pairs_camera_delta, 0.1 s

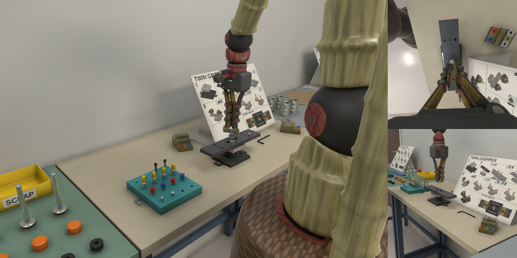R 135 -22 1016, -2 93 38, -65 -30 70, 6. Camera 504, 1 -93 -38

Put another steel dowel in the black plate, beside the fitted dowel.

position x=+28 y=-18 z=+39 rotation rx=+0.4 ry=-1.7 rz=-1.2 grip=-6
